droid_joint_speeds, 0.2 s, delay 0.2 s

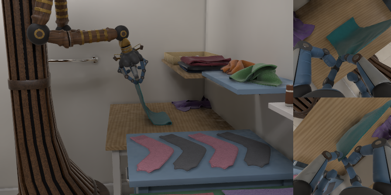R joints -3 -21 -4 116 3 -75 14, 461 -161 1000, 32 12 -94, 94 -16 31, 2, tips 0 -10 179, 34 0 132, -2 12 179, -34 0 133. L joints -79 -21 47 109 21 -72 122, 504 70 1001, 26 -29 -92, -7 -96 28, 1, tips 0 8 177, 34 0 132, 0 -12 179, -34 0 132. Torso joints 724. Camera 46 -1943 1282, 25 95 -20, 97 -26 -1

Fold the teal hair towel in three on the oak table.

[0.00, -0.12, -0.03, -0.16, 0.03, 0.12, 0.03, 1.00, 0.000, 0.000, 0.000, 0.000, 0.000, 0.000, 0.000, 0.000, 0.000, 0.000, 0.000, 0.000, 0.04, -0.12, -0.21, -0.14, 0.06, 0.11, 0.12, 1.00, 0.000, 0.000, 0.000, 0.000, 0.000, 0.000, 0.000, 0.000, 0.000, 0.000, 0.000, 0.000, 0.002]
